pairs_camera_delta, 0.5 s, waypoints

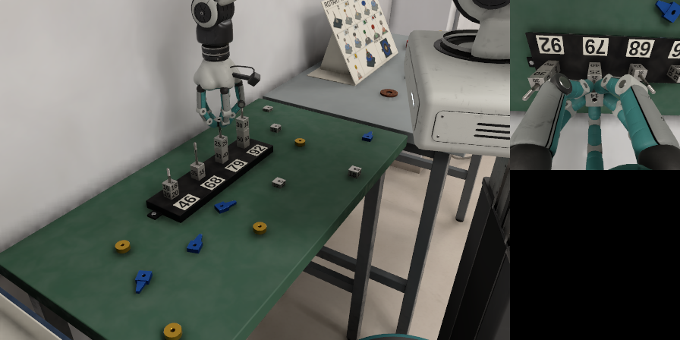R -81 -118 1077, 2 85 53, -100 5 -4, 21, tips 0 -16 146, 13 -6 145, 9 15 146, -13 17 147, -18 -6 145. Base. Camera 599, -2 -85 -53

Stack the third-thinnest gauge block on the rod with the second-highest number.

position x=+0 y=+26 z=+16 rotation rx=+0.0 ry=+0.1 rz=+0.1 grip=-15 thumb thumb_x=-2 thumb_y=+10 thumb_z=-5 index index_x=-6 index_y=+14 index_z=-6 middle middle_x=-13 middle_y=-19 middle_z=-15 ring ring_x=+14 ring_y=-21 ring_z=-15 little little_x=+20 little_y=+9 little_z=-13 | base forward=+0 left=+0 turn_left=+0.0
